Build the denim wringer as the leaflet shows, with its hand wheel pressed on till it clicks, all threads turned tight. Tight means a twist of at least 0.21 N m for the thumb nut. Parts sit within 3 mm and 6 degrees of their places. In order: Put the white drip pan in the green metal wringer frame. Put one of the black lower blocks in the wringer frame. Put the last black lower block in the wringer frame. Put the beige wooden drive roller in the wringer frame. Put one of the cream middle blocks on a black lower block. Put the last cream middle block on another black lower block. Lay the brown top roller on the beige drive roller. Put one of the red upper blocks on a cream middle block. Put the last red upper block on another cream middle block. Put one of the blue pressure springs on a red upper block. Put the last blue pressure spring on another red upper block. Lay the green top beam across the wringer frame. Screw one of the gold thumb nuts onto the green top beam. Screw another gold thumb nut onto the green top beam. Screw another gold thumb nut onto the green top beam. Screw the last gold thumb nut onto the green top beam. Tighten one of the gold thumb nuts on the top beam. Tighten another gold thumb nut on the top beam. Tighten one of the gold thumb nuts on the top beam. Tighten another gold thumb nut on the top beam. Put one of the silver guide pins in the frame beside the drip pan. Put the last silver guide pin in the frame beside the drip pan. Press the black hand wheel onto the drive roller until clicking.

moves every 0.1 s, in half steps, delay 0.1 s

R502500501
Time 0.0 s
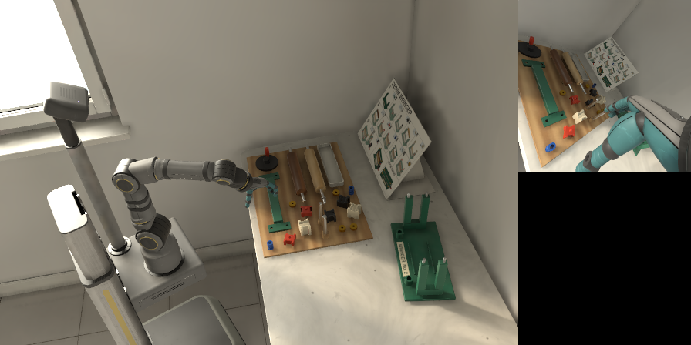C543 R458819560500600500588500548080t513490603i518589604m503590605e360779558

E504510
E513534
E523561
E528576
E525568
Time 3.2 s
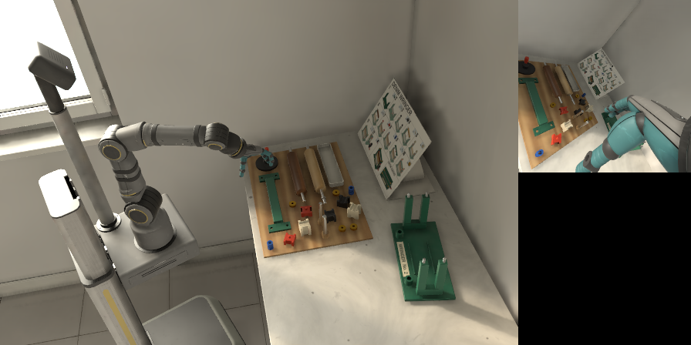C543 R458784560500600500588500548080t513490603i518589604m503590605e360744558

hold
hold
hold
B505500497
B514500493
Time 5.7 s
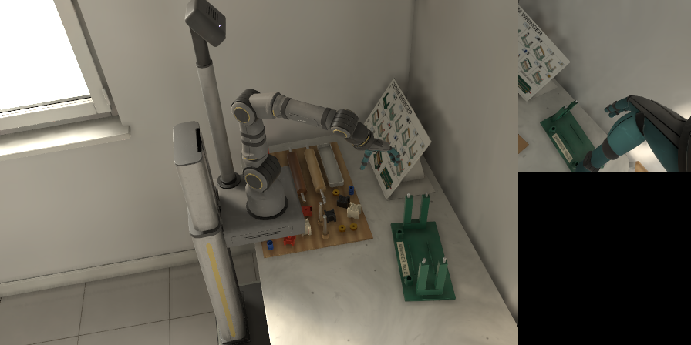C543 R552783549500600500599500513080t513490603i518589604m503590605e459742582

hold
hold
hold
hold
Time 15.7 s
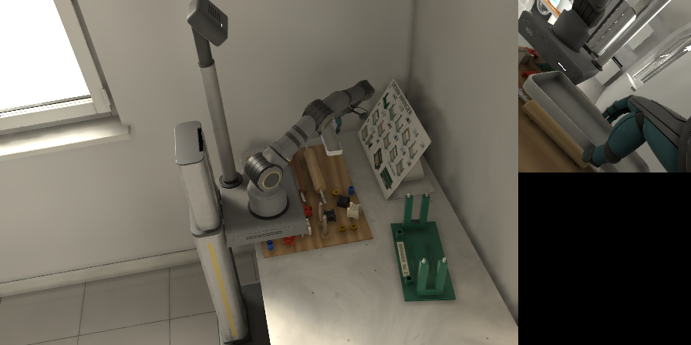C543 R523839664477597497403477488054t513505604i517571605m503572605e512779612

hold
hold
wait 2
B499499500
B495493500
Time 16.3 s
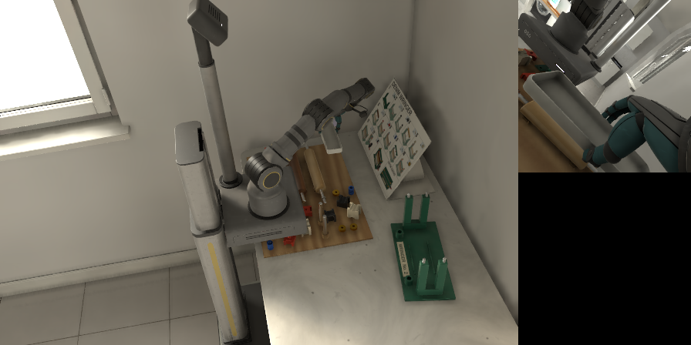C543 R523838664477597497403477488054t513505604i517571605m503572605e512779612

B488482500
B479469500
B472458500
B467451500
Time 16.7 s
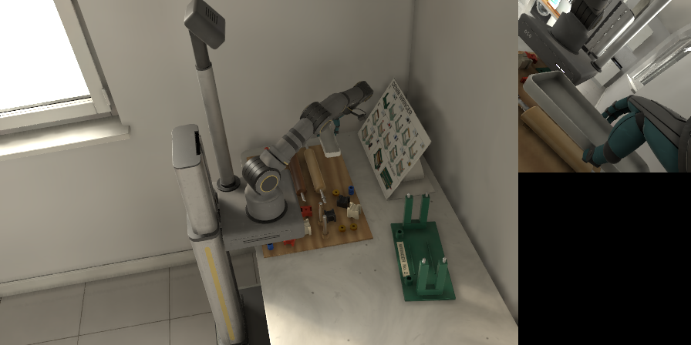C543 R520838657477597497404477488054t513505604i517571605m503572605e508779605

B465448500
B466449500
B470455500
B476464500
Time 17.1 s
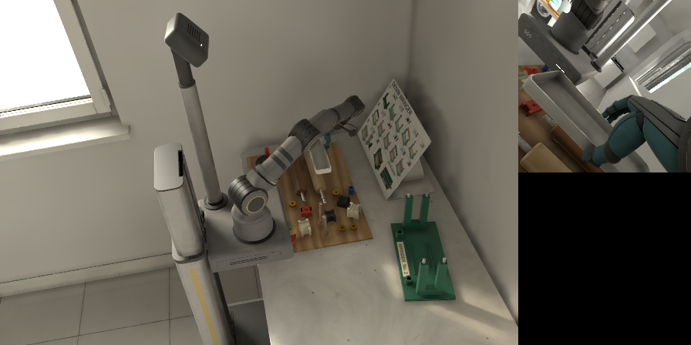C543 R509838635477597497403477488054t513505604i517571605m503572605e497779583

B484476500
B493489500
hold
hold
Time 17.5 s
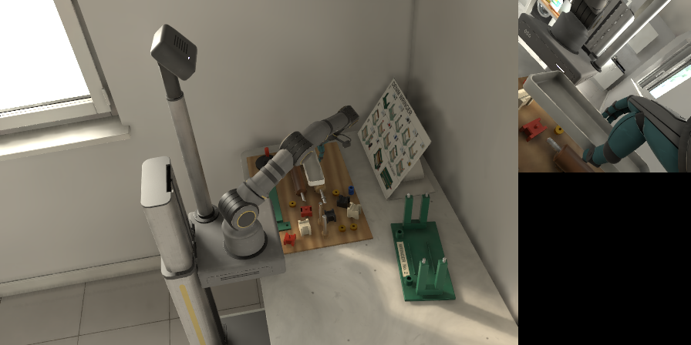C543 R503837623477597498403477488054t513505604i517571605m503572605e492779572

hold
hold
R502472496500508500500
R508446492500518500500
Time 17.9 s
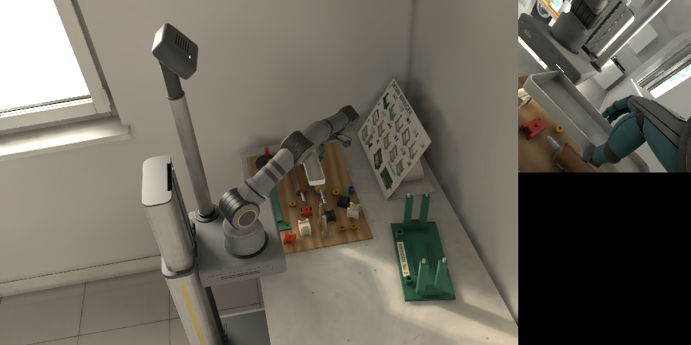C543 R503838624477597497403477488054t513505604i517571605m503572605e492779572

R521416483500536500500
R537404469500552500500
R561408450500568500500
R582422434500582500500
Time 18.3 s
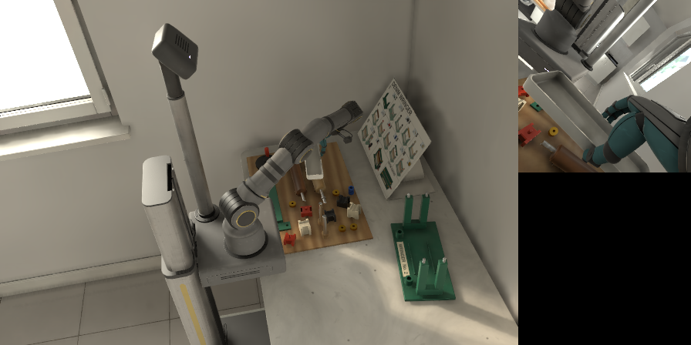C543 R506828622477597501403477503054t513505604i517571605m503572605e491773567

R596444419500590500500
R603460411500596500500
R605474405500596500500
R605480401500596500500
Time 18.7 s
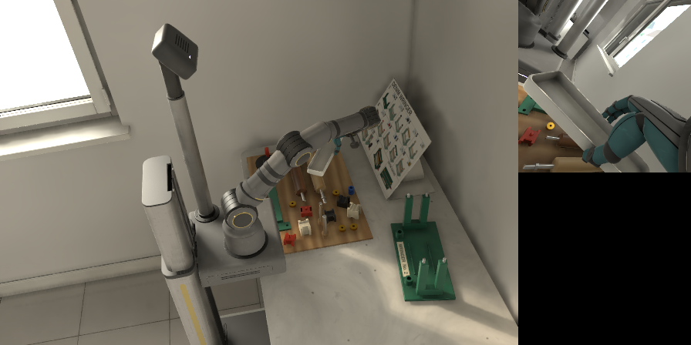C543 R520817611480597511415477547054t513505604i517571605m503572605e489764553

R603486399500596500500
R599488397500596500500
R593488397500596500500t501523497m500494500
R587488398500596498500
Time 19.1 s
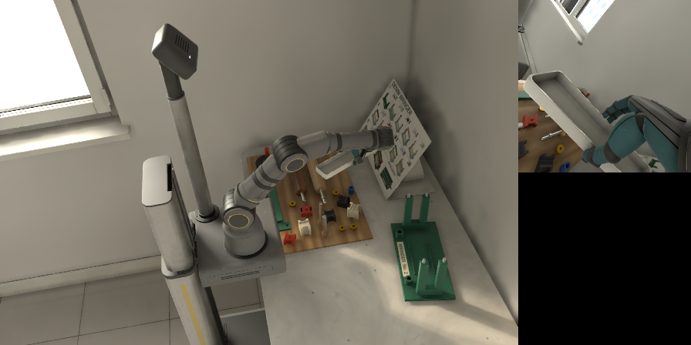C543 R536814596488597520451477584054t513505604i517571605m503572605e485758541

R581490400500596498500
R577490402500598498500
R571492402500598500500
R565492404500598500500
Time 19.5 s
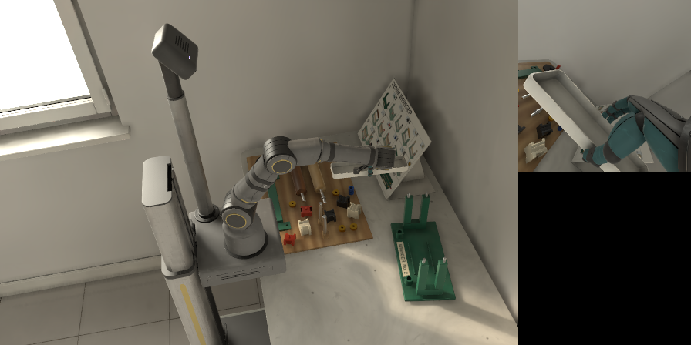C543 R550813580501597523501477597054t513505604i517571605m503572605e478753536

R557496406500596500500
R549498409498596500500
R541504413498596500500
R534510417498596500500
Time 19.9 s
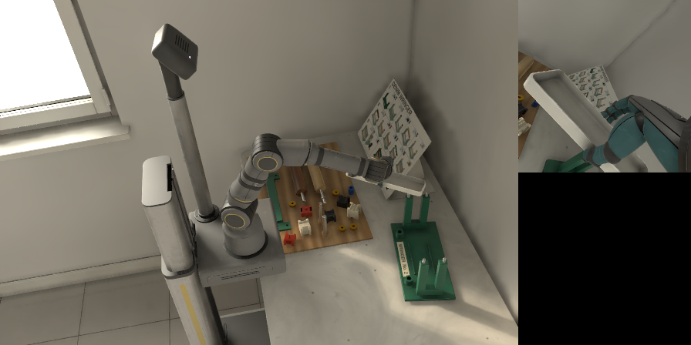C543 R560812564512597519551477583054t513505604i517571605m503572605e470749535

R526520421500596500500
R518532424500596500500
R506548430500594498500
R498564440498588500500
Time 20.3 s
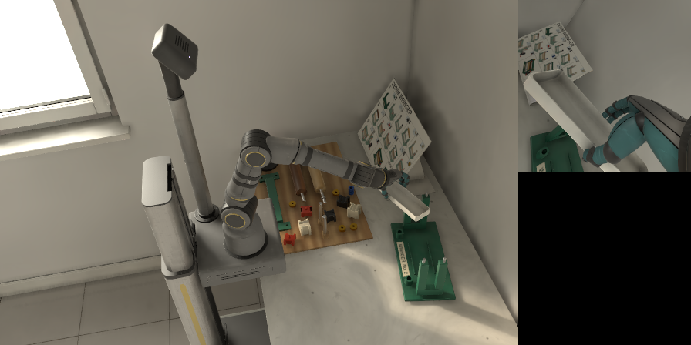C543 R565815551519598511587478544054t513505604i517571605m503572605e463746537

R491574452498572500500
R489578466498554500500
R489572478498534498500
R488564486
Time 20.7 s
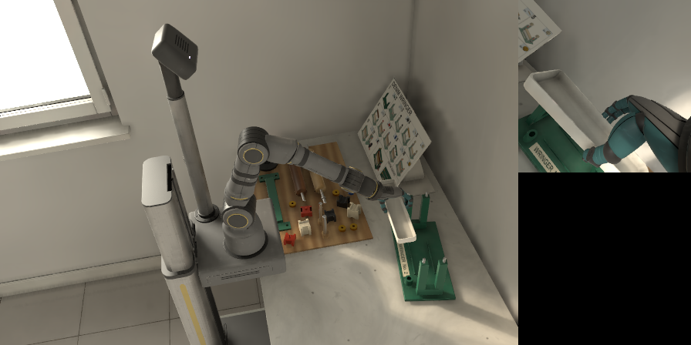C543 R565826542522598501597478503054t513505604i517571605m503572605e462745539

R488558490
R490562492
R490588494e548528439
R492616496e570546428
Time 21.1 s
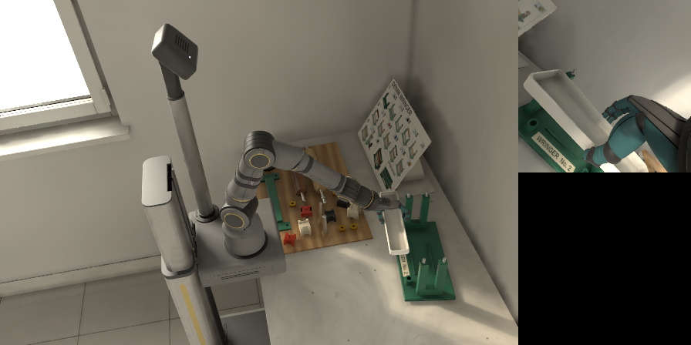C543 R563835539523597498597477496054t513505604i517571605m503572605e466747535

R500636498
R510636502
R520616503
R522588503
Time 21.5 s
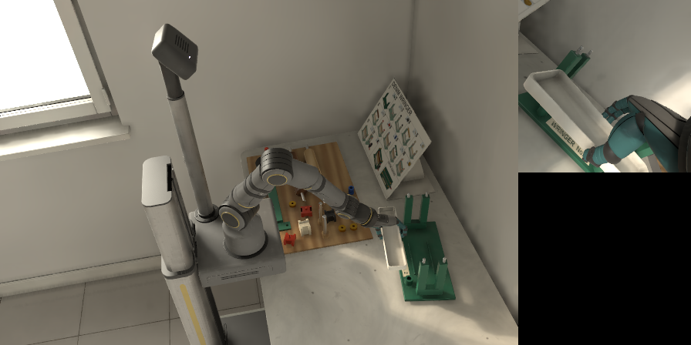C543 R563856539523597499597477496054t513505604i517571605m503572605e478756524

R518552501
R510524498
hold
hold
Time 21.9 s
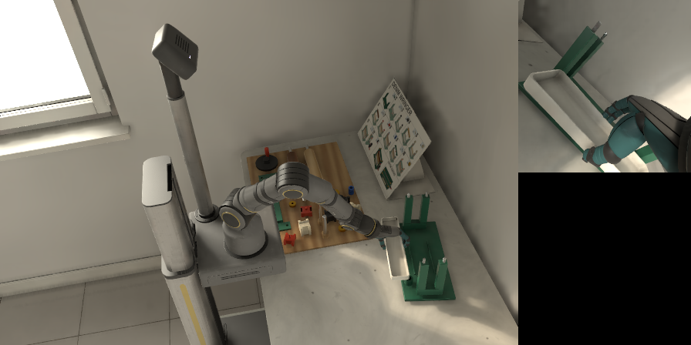C543 R566867539523597499597477496054t513505604i517571605m503572605e487764520

hold
R528500499500500502500
R558504498498500504500
R590508499496502506500
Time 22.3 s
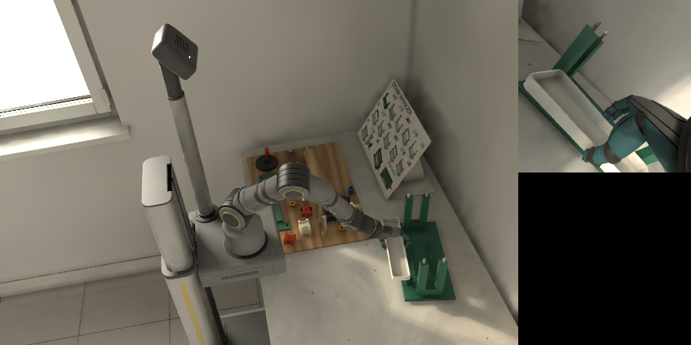C543 R567868539522597499597478496054t513505604i517571605m503572605e487764520

R604510497496502506500
R596514499496502504500
R580518498
R556528498
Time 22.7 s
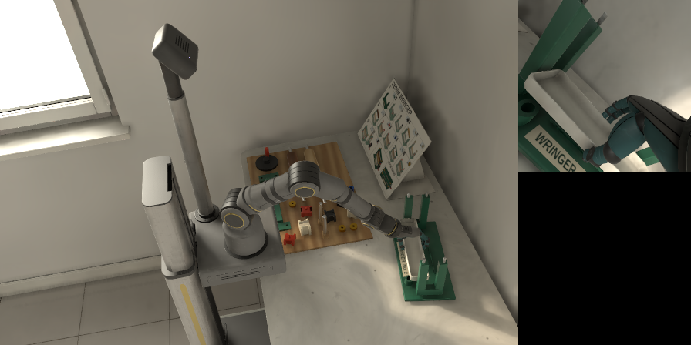C543 R583870538519598496598481496054t513505604i517571605m503572605e495770527

R538536497
R522540499
R510540500e518538491
R504536500e512532486
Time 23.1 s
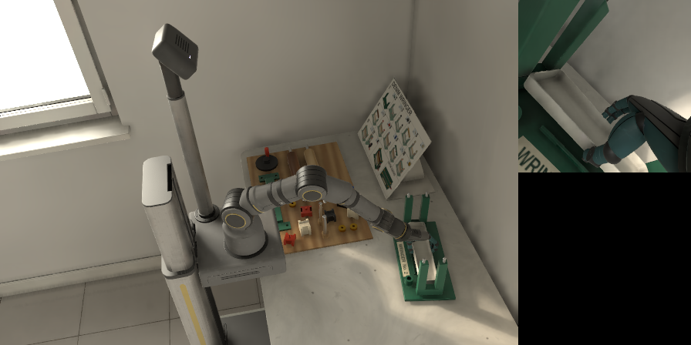C543 R589876538519598496598481496054t513505604i517571605m503572605e500778530

R500530498e510526488
R500518498e506516492
Re504510496
hold
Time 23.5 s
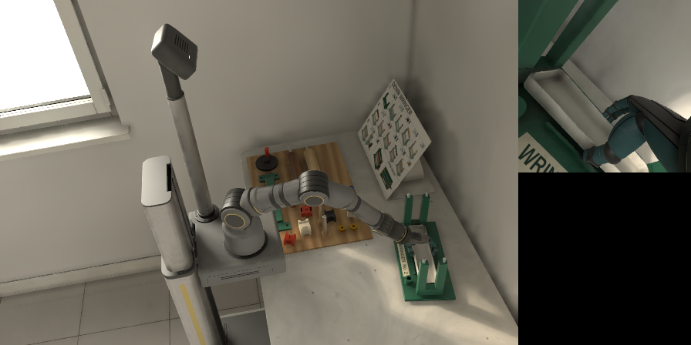C543 R589879538520598496598480496053t513505604i517571605m503572605e501781528

hold
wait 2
R498496500
R498482500
R500480500
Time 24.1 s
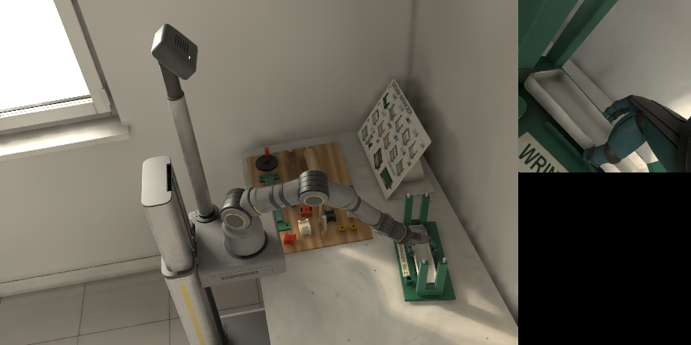C543 R589879538519598496598481496053t513506604i517571605m503572605e501781528

R500482498
R500490498
hold
hold
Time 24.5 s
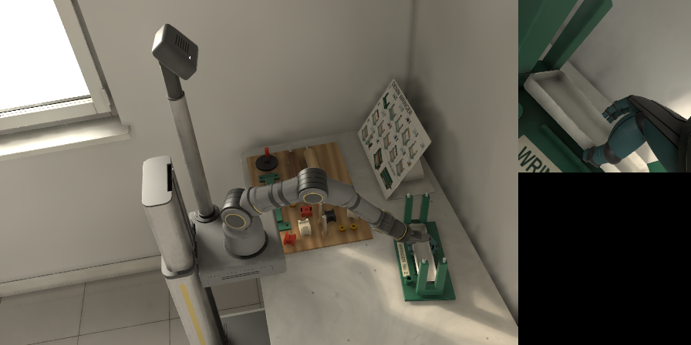C543 R589876538519598496598481496054t513505604i517571605m503572605e500779529

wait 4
R500500502
hold
hold
hold
R488478498
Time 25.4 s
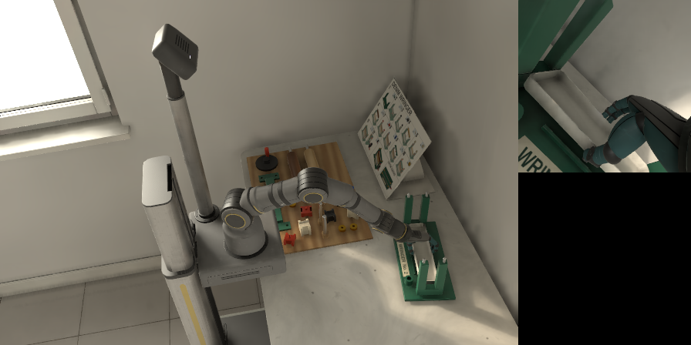C543 R589876538519598496598481496054t513505604i517571605m503572605e500779529

R478460497
R478458497
R490476498
R506506498
